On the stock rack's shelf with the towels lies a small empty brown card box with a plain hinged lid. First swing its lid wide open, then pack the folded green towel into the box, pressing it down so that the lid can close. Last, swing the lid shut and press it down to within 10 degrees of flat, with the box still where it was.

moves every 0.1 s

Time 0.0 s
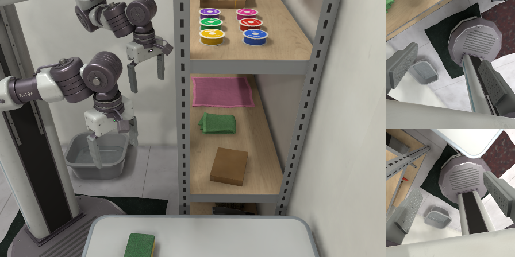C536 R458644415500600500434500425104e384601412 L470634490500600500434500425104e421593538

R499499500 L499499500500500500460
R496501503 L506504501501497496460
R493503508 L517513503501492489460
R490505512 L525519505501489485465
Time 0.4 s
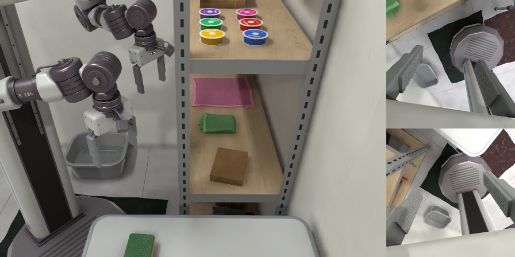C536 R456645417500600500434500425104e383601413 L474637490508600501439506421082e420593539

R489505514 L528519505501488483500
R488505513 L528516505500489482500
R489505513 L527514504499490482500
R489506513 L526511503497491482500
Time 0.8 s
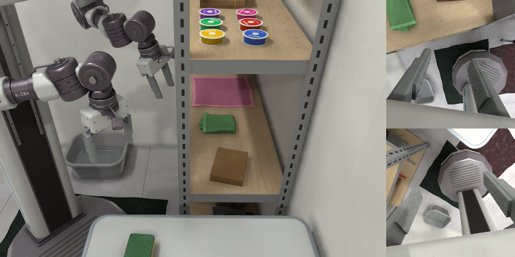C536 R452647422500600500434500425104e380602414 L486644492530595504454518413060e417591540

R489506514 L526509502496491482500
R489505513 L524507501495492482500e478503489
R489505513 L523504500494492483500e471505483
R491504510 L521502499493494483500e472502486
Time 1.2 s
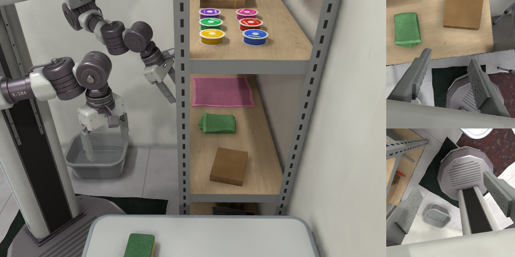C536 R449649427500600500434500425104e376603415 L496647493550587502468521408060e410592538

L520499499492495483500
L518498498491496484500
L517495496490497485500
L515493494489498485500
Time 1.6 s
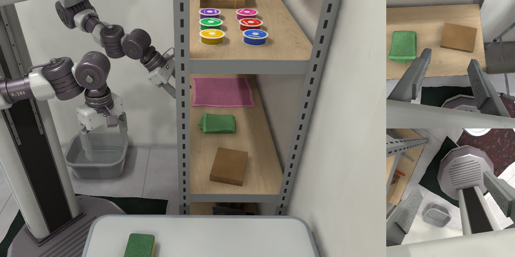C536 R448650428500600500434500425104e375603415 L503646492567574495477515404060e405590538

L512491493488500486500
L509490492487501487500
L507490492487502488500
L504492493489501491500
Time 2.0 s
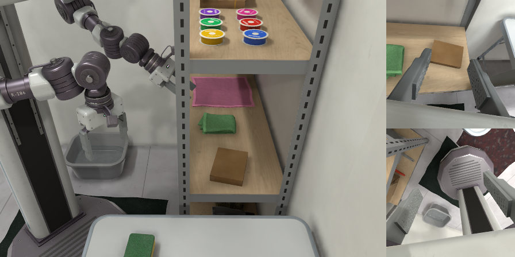C536 R448650428500600500434500425104e375603415 L507643488578560483477502403060e404587542

L501495497494501495500
hold
hold
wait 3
R498499500 L498498499
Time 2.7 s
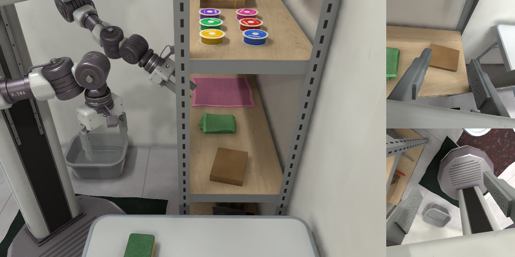C536 R448650428500600500434500425104e375603415 L507642488580557481477500403060e403586543

hold
hold
hold
hold
R499502500 L499502500
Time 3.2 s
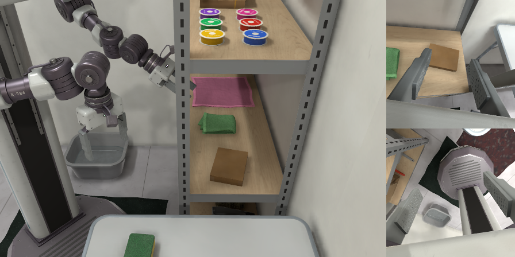C536 R448650428500600500434500425104e375603415 L507642488580557481477500403060e403586543

R499507500e500507500 L499506500e500507500
R498512500e500514500 L499512500e500513501
R498517500e500520500 L499517500e500519501
R499521500e500521500 L499521500e500521500
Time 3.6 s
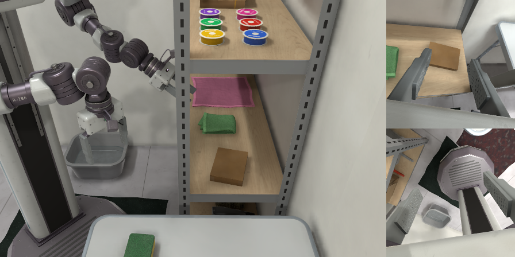C536 R448654428500600500434500425104e375607415 L507646488580557481477500403060e403591543

R499526500e499523500 L498526500e500523499
R499527500e499523501 L499526500e501524499
R499526500e499523501 L499525500e501524499
R499524500e500523500 L499523500e501523500
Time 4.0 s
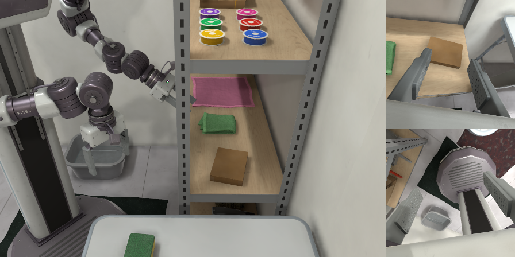C536 R448664428500600500434500425104e375616415 L507657488580557481477500403060e403600543

R499522500e500523500 L498522500e500523500
R499521499e500523499 L499520500e500523501
R499521500e500523500 L499521500e500523500
R499523500e500523500 L499523500e501523500
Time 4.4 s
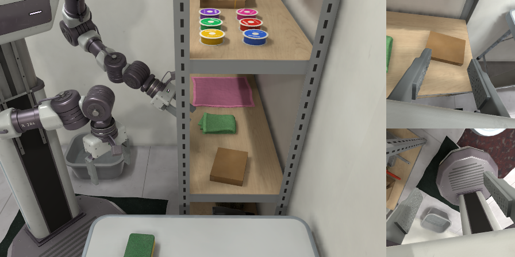C536 R448673428500600500434500425104e375625415 L507665488580557481477500403060e403609543

R499523500e500523500 L499523500e501523500
R499523500e500523500 L499522500e501523500
R499521500e500523500 L499521500e500523500
R499522500e500523500 L499522500e500523500
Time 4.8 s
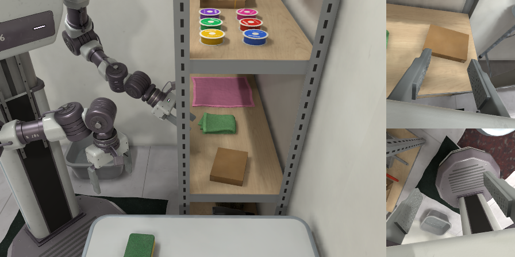C536 R448683428500600500434500425104e375634415 L507675488580557481477500403060e403618543

R499521500e500523500 L499521500e500523500
R499523500e500523500 L499522500e501523500
R499521500e500523499 L499521499e500523500
R499522500e500523499 L498522500e500523500
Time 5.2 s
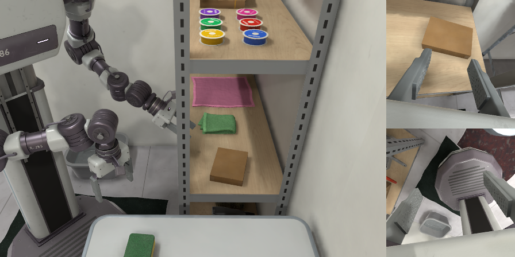C536 R448691428500600500434500425104e375643415 L507684488580557481477500403060e403627543

R499523499e500523500 L499522500e500523500
R499523499e500523500 L499522500e501523501
R499522500e500523500 L499522500e501524500
R499522501e500523500 L499522500e500523500
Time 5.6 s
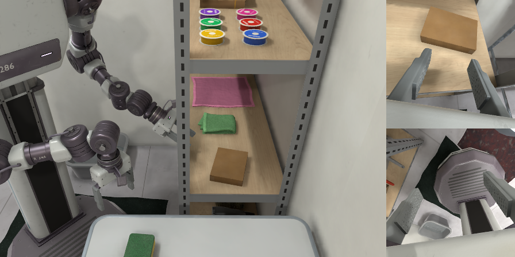C536 R448700428500600500434500425104e375652415 L507693488580557481477500403060e403636543

R499522500e500523500 L499522500e500523500
R499522500e500523500 L499522500e501523500
R499520500e500523500 L499519500e501522501
R499517500e501523499 L499516500e500522502
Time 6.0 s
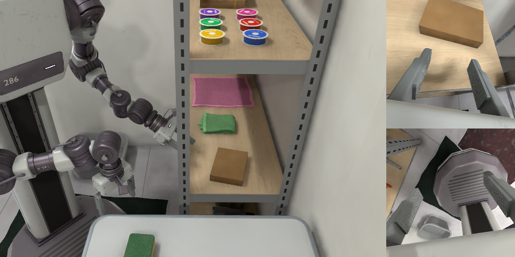C536 R448709428500600500434500425104e375661415 L507702488580557481477500403060e403645543

R499511500e501517499 L499511500e500517501
R499505500e501509499 Le500509501
R500501500 L499501500
hold
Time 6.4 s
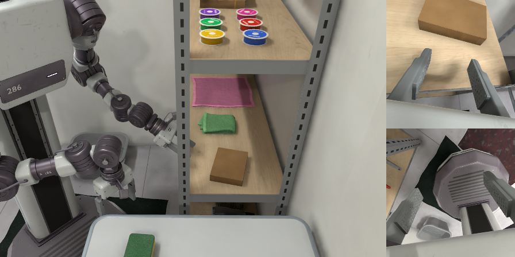C536 R448712428500600500434500425104e375666415 L507704488580557481477500403060e403649543

hold
L501501499
L510506497500500499500
L519511494500500498500
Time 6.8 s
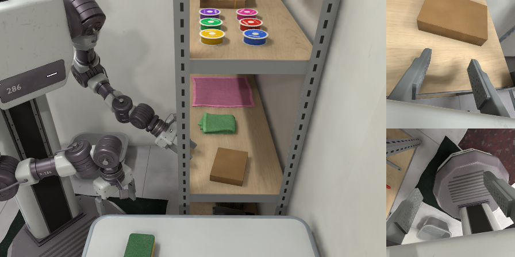C536 R448712428500600500434500425104e375666415 L509706487580557481477500403060e404650543

L525513493500500498500
L525513493500500498500
L523511494
L520509495500500499500
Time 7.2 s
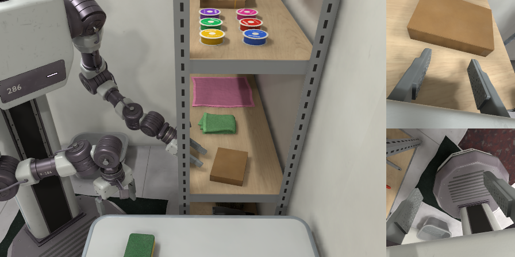C536 R448712428500600500434500425104e375666415 L519711485581555481477500403060e412655538

L518507495
L515506496
L510504497
hold
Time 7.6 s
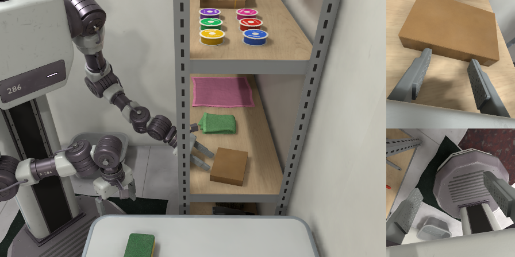C536 R448712428500600500434500425104e375666415 L525713483581555481477500403060e418657536

hold
hold
L501498500
L504498499499500499500
hold
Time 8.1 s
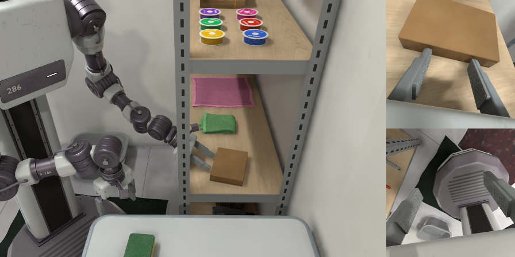C536 R448712428500600500434500425104e375666415 L526713483582554481477500403060e419657535

hold
L501498500
L503498499
L505498499
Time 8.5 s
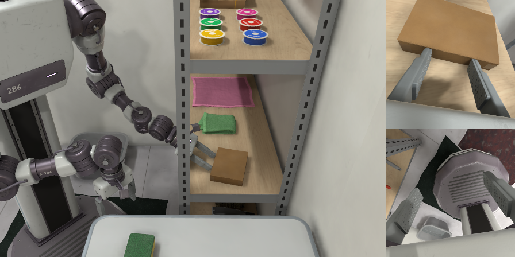C536 R448712428500600500434500425104e375666415 L527713483582554480477500403060e419657535

L504499499
L504498499
L503498499
L503497499
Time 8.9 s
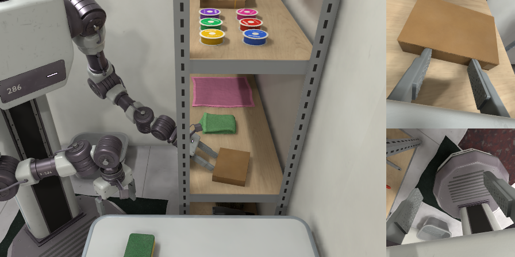C536 R448712428500600500434500425104e375666415 L529713483582554480477500403060e421658535

L503498499
L504497499
L504498499
L503497499
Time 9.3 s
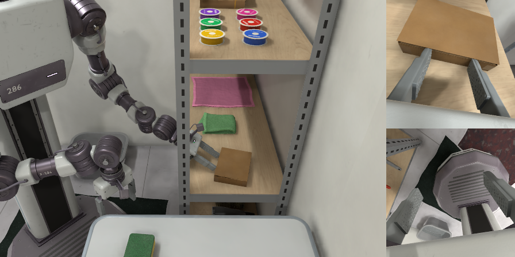C536 R448712428500600500434500425104e375666415 L530712482582554480477500403060e422658535

L503496499
L503493499
L504492499
L504491498500500498500
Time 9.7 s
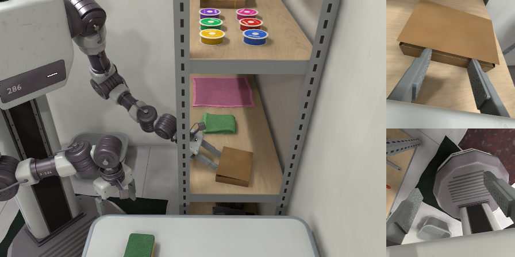C536 R448712428500600500434500425104e375666415 L532710482582554480477500403060e424658535

L505489498499500495500
L505489498498500492500
L506489499498500492500
L507489498498500492500
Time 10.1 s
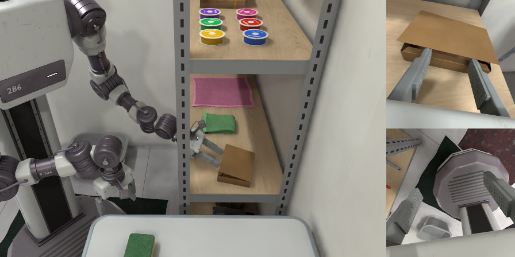C536 R448712428500600500434500425104e375666415 L534707481586547479477500403060e423658534

L508489498499499493500
L508493498501497494500
L507495498503494496500
L507497498505492498500
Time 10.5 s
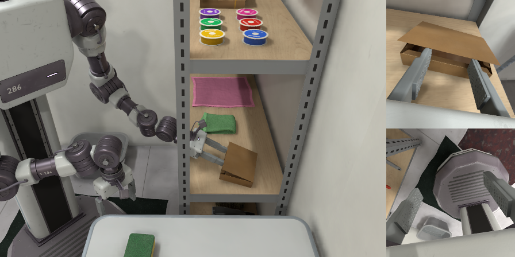C536 R448712428500600500434500425104e375666415 L538704481590540483480502402060e423660529

L506498498505491499500
L507498498504491499500
L506498499503492499500
L505498499502494500500
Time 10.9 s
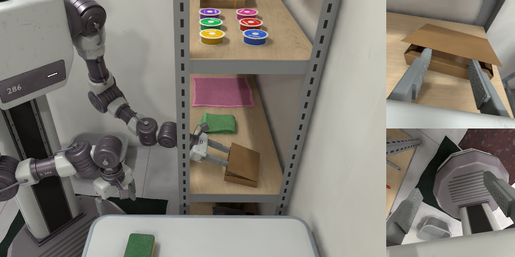C536 R448712428500600500434500425104e375666415 L541703480592539496492508401060e424664519

L504498499
L503497498497499500500
L502497499494501501500
L501497499493504501500
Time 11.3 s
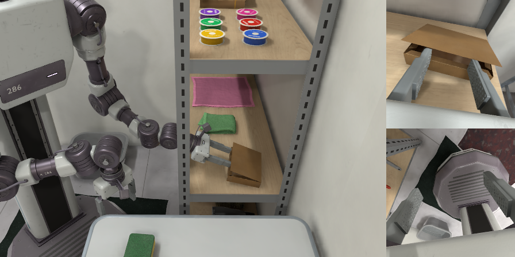C536 R448712428500600500434500425104e375666415 L542703479592540497494505400060e425665517

L502498500495508501500
L502499499496510500500
L503499499497511500500
L502499498497510500500
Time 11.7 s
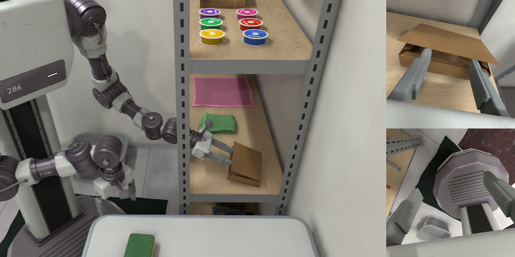C536 R448712428500600500434500425104e375666415 L543703479590540484483499402060e427662526

L502499499499508500500
L500498500
L500498500503500500500
L501498500505494499500
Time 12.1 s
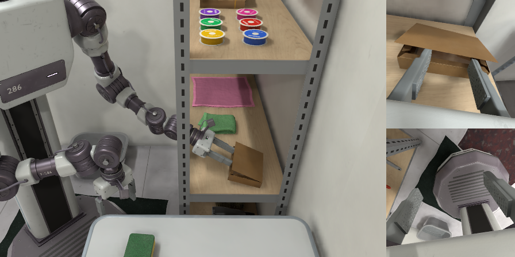C536 R448712428500600500434500425104e375666415 L544703479589540478476499403060e429660530

L502499499507491498500
L502500499507488498500
L502499500506489498500
L501499499500492500500
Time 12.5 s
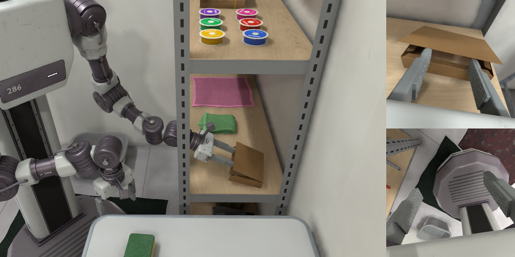C536 R448712428500600500434500425104e375666415 L545703479592540494490508401060e428664519

L500499500495498501500e503500501
L501499500491504501500
L502500500491509501500
L502501499494511501500
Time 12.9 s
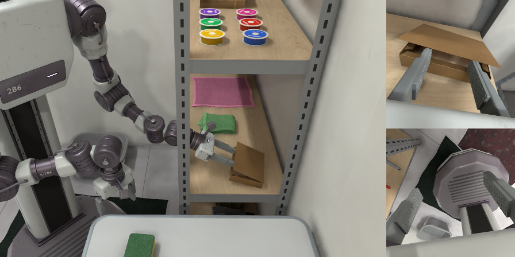C536 R448712428500600500434500425104e375666415 L546703479591540488487499401060e430663523

L501501498498511501500
hold
L500499500500503500500
hold
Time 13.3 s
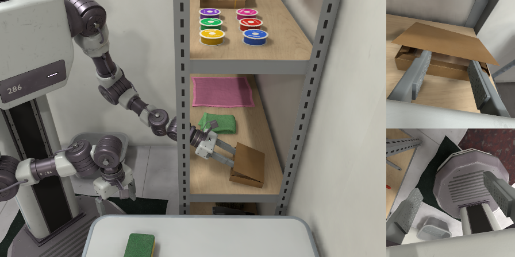C536 R448712428500600500434500425104e375666415 L547703478589541478477497403060e432660529

hold
hold
L499499500499500500500
L499499500498501501500
L499500500496501502500
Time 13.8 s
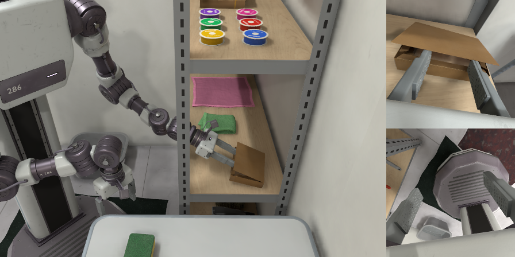C536 R448712428500600500434500425104e375666415 L547704478588541477477496403060e432660530

L499500500495501502500
L499502500494501503500
L499502500494502503500
L499502500495502503500
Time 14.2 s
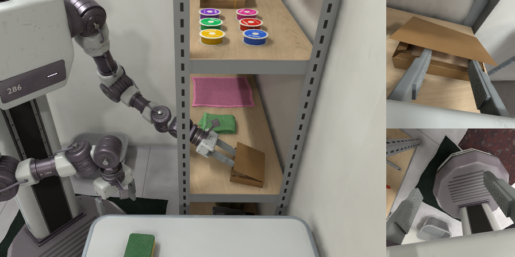C536 R448712428500600500434500425104e375666415 L547704478586542472475487404060e433659532

L499502501496503502500
L499502500497503502500
L499503500498503502500
hold
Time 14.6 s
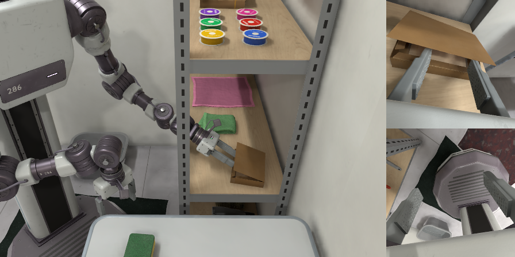C536 R448712428500600500434500425104e375666415 L547706478584543467472482406060e435658535

L499501500499501501500
L499500500499500500500
hold
hold
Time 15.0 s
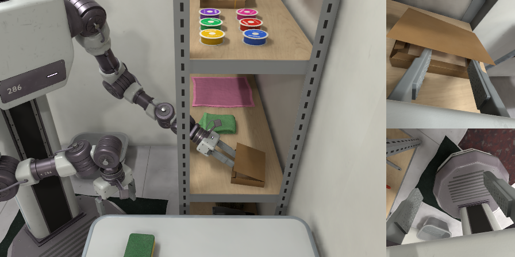C536 R448712428500600500434500425104e375666415 L547706478583544466472481406060e435657535

hold
L499500500499500500500
hold
hold
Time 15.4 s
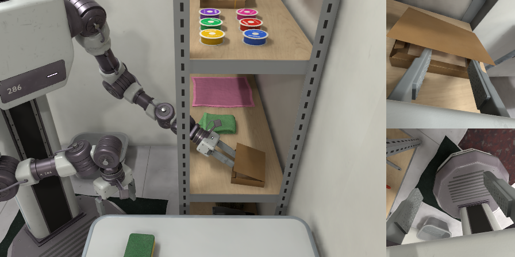C536 R448712428500600500434500425104e375666415 L547707479583543466472480406060e435657535

hold
L500500500500499501500
L500500500499499501500
hold
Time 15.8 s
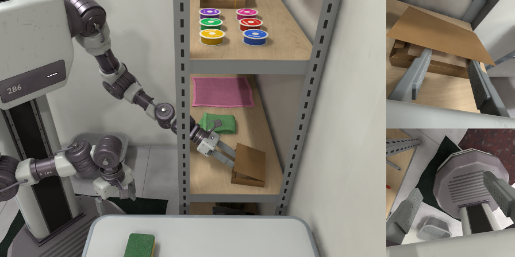C536 R448712428500600500434500425104e375666415 L547707478583544466473480406060e435658534

L499500500
L499501500
hold
hold
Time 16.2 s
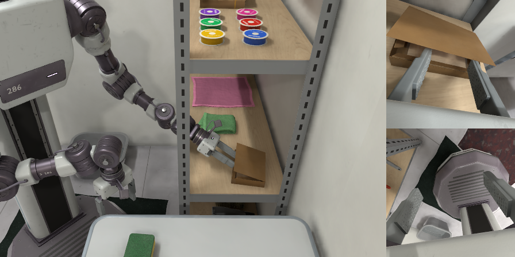C536 R448712428500600500434500425104e375666415 L547707478583544466473479406060e435658534

L499499500
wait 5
L499500500500499500500
L499501500502497501500
L500502499504495502500
L501502499506494503500
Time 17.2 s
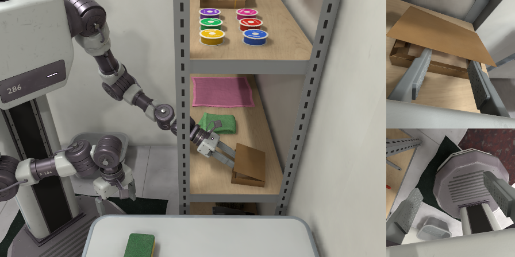C536 R448712428500600500434500425104e375666415 L547707479584545470476482405060e435659532

L502503499507493504500
L502503499507492504500
L502503500508491504500
L502503500509491504500
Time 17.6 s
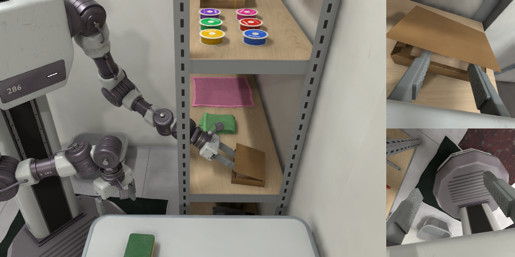C536 R448712428500600500434500425104e375666415 L549708479584551484487490401060e435661526

L502503500510491505500
L502503500510490505500
L501502500508492504500
hold
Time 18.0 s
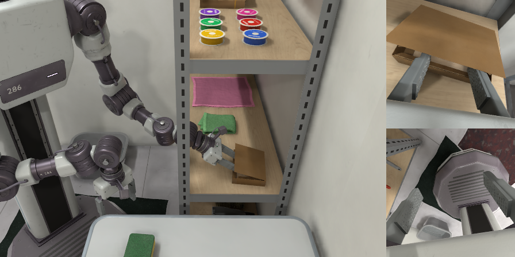C536 R448712428500600500434500425104e375666415 L550710478582558501499503400060e438664516

hold
hold
hold
hold
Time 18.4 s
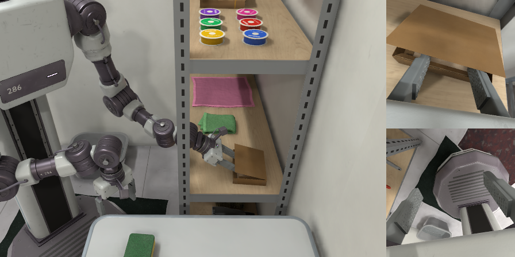C536 R448712428500600500434500425104e375666415 L550710479581558502500504400060e439664515

L501501501499502505490
L503503501499503510490
L504504503499503512490
L504504502499503511460
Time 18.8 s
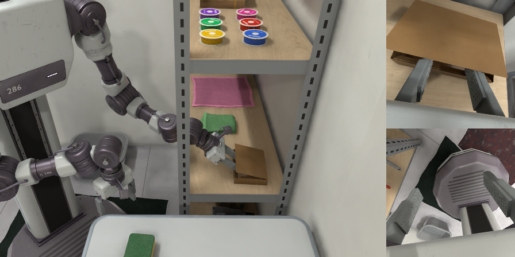C536 R448712428500600500434500425104e375666415 L551711479575566499497503400050e442664517

L503504502499503509500
L502506502499503508460
L502507502499502508462
L502507503498500508500
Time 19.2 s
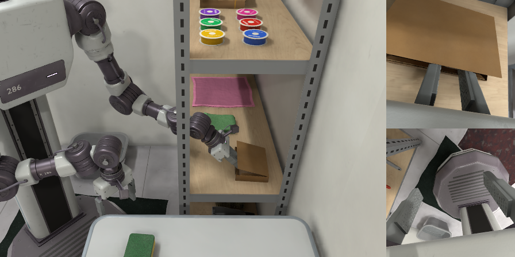C536 R448712428500600500434500425104e375666415 L552712480568573496493501400023e445663516

L501507501491491507500
L500506500483481505500
L500505497475471505500
L501504497471465505500
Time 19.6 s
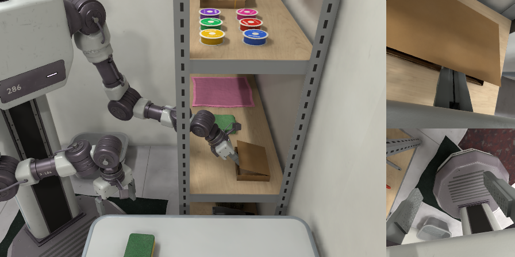C536 R448712428500600500434500425104e375666415 L554713480565576495514481403000e444665508

L500506497469461506500
L499508497468459507500
L498510497467459507500
L497512497467459507500e501497453
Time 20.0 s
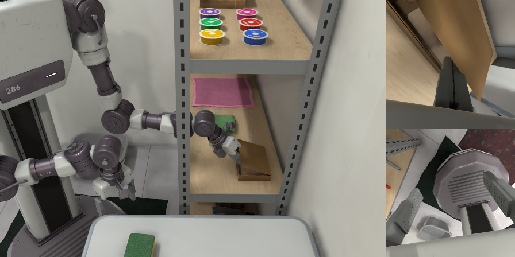C536 R448712428500600500434500425104e375666415 L554712479563577496558449437000e442666489

L496513498468460507500e502495456
L496513498470463507500e504493460
L496513499480475505500
L498513499
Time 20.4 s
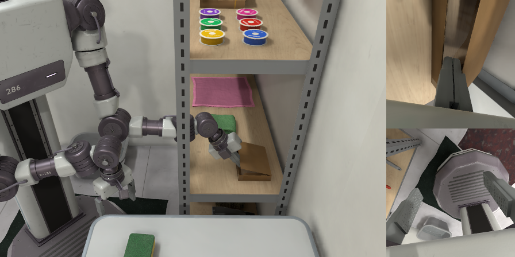C536 R448712428500600500434500425104e375666415 L554713478562578496578438490000e442664475

hold
L498510500
L498509500499500503500
hold
